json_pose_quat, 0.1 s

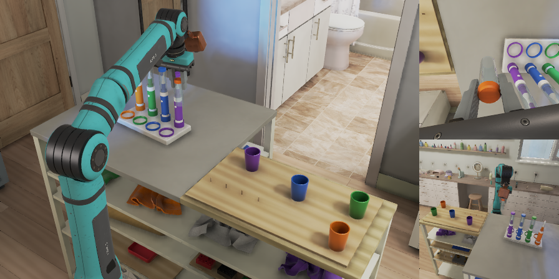R 618 90 1152, 12 1 -99, -11 99 -1, 29. Base. Camera -548 -732 1856, 72 43 -55, 51 -86 -1
{"arm": {"position": [0.618, 0.090, 1.152], "rotation": [0.062, -0.053, 0.997, 0.000], "gripper": 0.029}, "base": [0.000, 0.000, 0.000]}

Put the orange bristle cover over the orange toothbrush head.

{"arm": {"position": [0.642, 0.159, 1.174], "rotation": [0.062, -0.052, 0.997, 0.003], "gripper": 0.026}}
